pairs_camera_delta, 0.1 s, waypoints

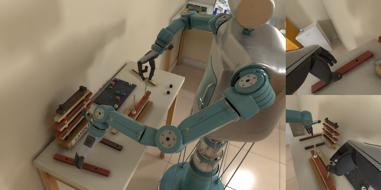R 17 -85 1168, 3 98 19, -98 6 -16, 7, tips 16 30 124, 16 60 126, 7 44 67. L -248 261 967, -29 68 67, 30 -60 74, 34, tips 15 -23 124, 21 -71 126, 4 -71 125. Camera 892, 6 -76 -65

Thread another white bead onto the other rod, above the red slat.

R: position x=-3 y=+33 z=+28 rotation rx=+0.1 ry=+0.1 rz=+0.8 grip=-7 thumb thumb_x=+0 thumb_y=+5 thumb_z=-1 index index_x=+0 index_y=-5 index_z=-1 middle middle_x=+0 middle_y=+0 middle_z=+0 | L: rotation rx=-0.3 ry=+0.0 rz=+0.0 grip=-1 thumb thumb_x=+1 thumb_y=+0 thumb_z=+0 index index_x=+0 index_y=+0 index_z=-1 middle middle_x=-1 middle_y=+1 middle_z=+0
